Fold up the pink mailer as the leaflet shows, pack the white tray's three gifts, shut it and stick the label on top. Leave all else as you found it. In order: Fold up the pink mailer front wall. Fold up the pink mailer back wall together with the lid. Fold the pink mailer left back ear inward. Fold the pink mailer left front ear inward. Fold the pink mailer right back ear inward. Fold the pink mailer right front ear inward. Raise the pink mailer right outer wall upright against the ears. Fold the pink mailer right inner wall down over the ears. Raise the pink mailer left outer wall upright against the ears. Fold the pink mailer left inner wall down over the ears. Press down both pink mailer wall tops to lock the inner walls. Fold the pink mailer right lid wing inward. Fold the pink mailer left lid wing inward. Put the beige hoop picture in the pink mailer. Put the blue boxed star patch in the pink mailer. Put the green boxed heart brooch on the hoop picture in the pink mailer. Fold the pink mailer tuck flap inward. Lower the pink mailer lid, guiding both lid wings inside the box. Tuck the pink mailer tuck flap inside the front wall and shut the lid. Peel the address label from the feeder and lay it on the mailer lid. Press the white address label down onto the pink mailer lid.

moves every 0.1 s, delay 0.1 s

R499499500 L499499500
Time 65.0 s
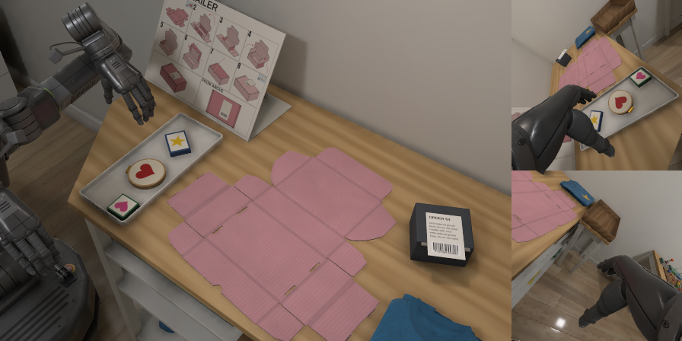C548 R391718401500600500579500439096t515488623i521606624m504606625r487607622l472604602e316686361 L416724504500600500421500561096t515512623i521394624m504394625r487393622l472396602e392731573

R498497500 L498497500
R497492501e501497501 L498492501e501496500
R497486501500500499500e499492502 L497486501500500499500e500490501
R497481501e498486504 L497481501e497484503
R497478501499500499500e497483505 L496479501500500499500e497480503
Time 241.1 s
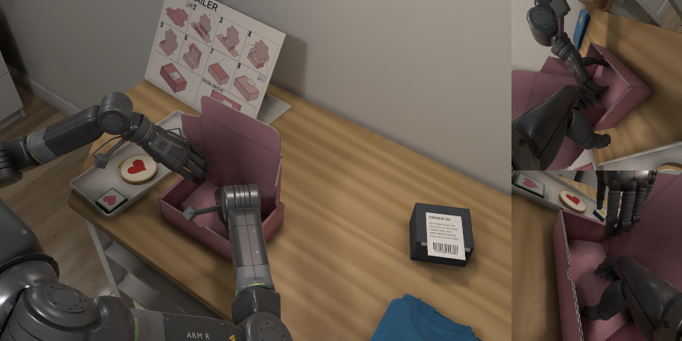C548 R478759445500600501475499597069t515503624i521587625m504587624r487589622l473589609e496710345 L452738470524591534420498560067t515494624i521412625m504412626r488412622l473412609e354720460

Rt499505500m500504501 L477486517482496500500e487497504
L472492519483495497500
Rt499506501m500504502 L470495519483494495500
Ri500501501 L469497520483494495500
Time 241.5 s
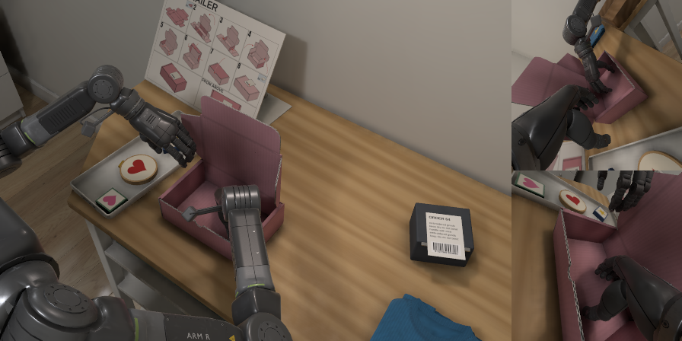C548 R478759445500600501475499597069t515503624i520588625m504587625r487589622l473589609e496710345 L441732476525596510417516553067t515494624i521412625m504412626r488412622l473412609e346719461

L470498521483494495500
Rt500507501i501499501m500505502 L472497523483494494500
Ri501499500 L476498527484494493500
Rm500501501 L488499536487495492500
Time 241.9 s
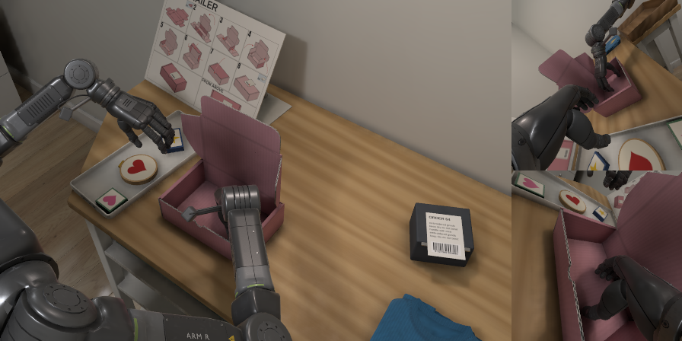C548 R478759445500600501476499597069t515504624i521589626m504587625r487589622l473589609e496710345 L431731483532594492415533542067t515494624i521412625m504412626r488412622l473412609e337719459

Rt500512500i500496500m500498500 L504500545490495490500
Rt501519499i499493500m500496499 L520500545493495489500
Rt501521499i499492500 L530501540495495489500
Rt501519499m500497500 L533501526496496491500
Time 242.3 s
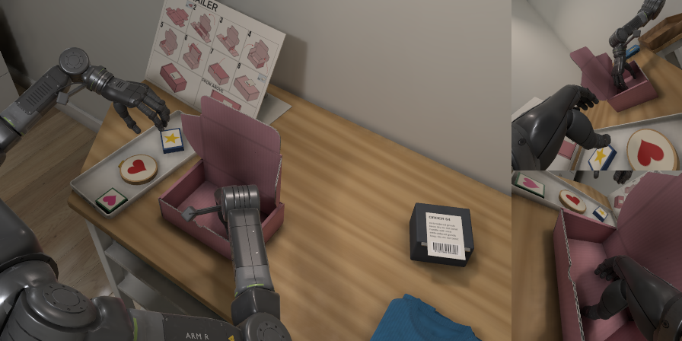C548 R478759445500600501475499597065t515506624i521587626m504585625r487589622l473589609e496710345 L433731500547587482419550531067t515494624i521412625m504412626r488412622l473412609e347718462

Rt501512500i500494500m500500501 L528501514498497493500
Rt501505500i500497500m500502501 L517501505
Rt500500501i500499500 L507500502500499499500
Rt500498500i500501500m500503500
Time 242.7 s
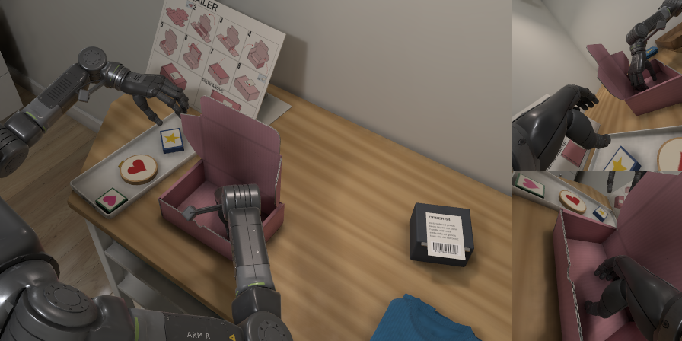C548 R478759445500600500475500597056t515513624i521584626m504584625r487589622l473589609e496710345 L442731505554582481423558526067t515494624i521412625m504412626r488412622l473412609e355717463

Rt500497500i500502500
Rt500496500m500503500
Rt500496500i500503500 L503501497
Rt500495500 L507502493
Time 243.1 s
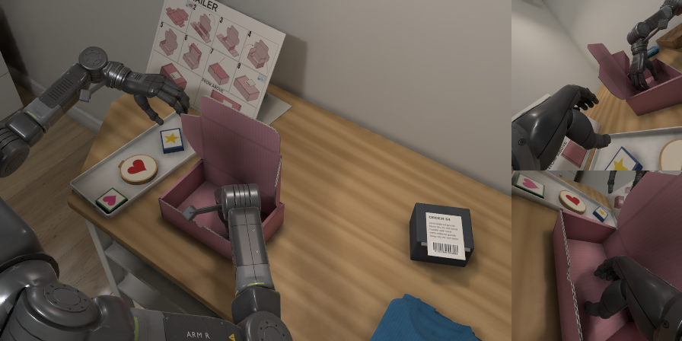C548 R478759445500600501475499597058t515512624i521584625m504586625r487589622l473589609e496710345 L442731505554582481423558526067t515494624i521412625m504412626r488412622l473412609e355717463

L512503487501501500500
Ri500504500m500502500 L516503482501503500500
Rt500495501 L514502480
L506502480500500501500
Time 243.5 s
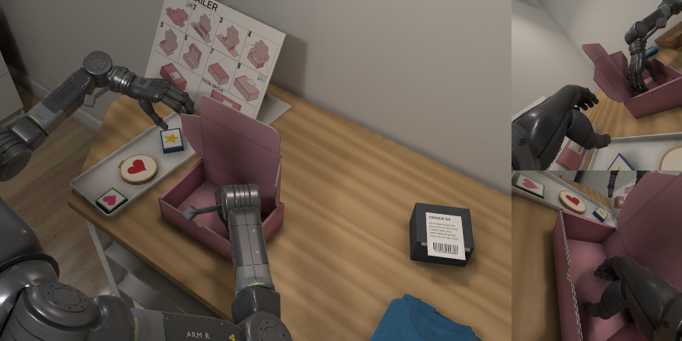C548 R478759446500600501475499597058t515512624i521584625m504587625r487589622l473589609e496710345 L448732499554582480423557529067t515494624i521412625m504412626r488412622l473412609e356719461

L497501479500498501500
L489501479500496500500
L487499477500496499500
L490499474500497500500
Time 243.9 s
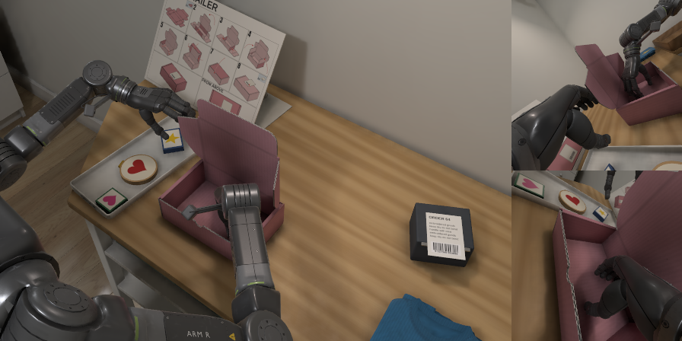C548 R478759446500600500475500597060t515512624i521586625m504587625r487589622l473589609e496710346 L445733492554582483422557526067t515494624i521412625m504412626r488412622l473412609e349724455

L496500472500495500500
L500500471500490500500i501499500
L505500470500486500500
L510500470500485500500i502497500
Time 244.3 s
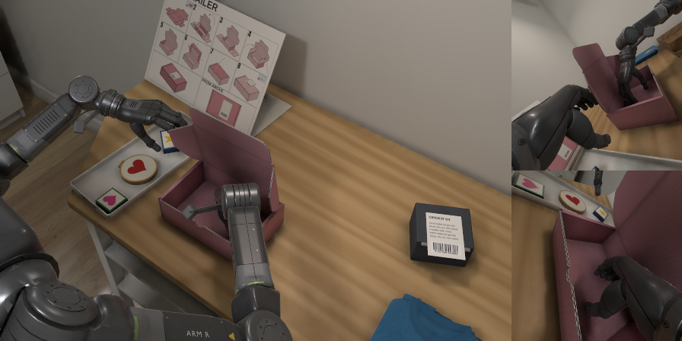C548 R478759446500600500475500597060t515511624i521586625m504587625r487589622l473589609e496710346 L443733482556582489420557517066t515494624i520414625m504412626r488412622l473412609e341730446

L514500472500484500500i502496500
L517500475500483500500
L520500479500482500500i502495500
L523500482500481500500
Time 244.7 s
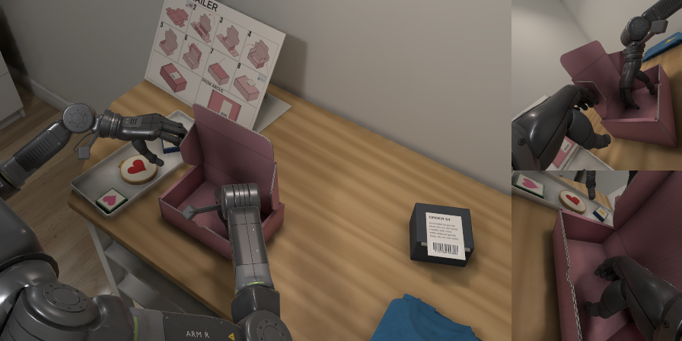C548 R478759446500600500475500597060t515512624i520586625m504588625r487589622l473589609e496710346 L448733472557582502418557498067t515494624i521413625m504412626r488412622l473412609e341736434

L522500487500483500500i502496500
L518500492500487500500
L510500497e510503490
L499500502501502500500i500498500e493497511
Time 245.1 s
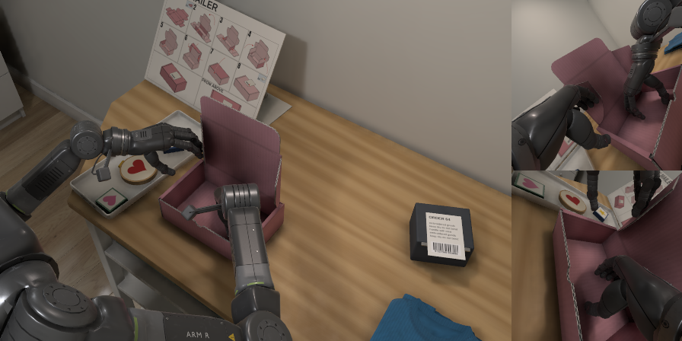C548 R478759446500600500475500597060t515512624i520587625m504588625r487589622l473589609e496710346 L455733468556582514421557480068t515494624i522411625m504412626r488412622l473412609e349740422

L489501509501510501500e478491529
L483501513500514501500i499499500
L482500518500516500500
L482500523499517500500
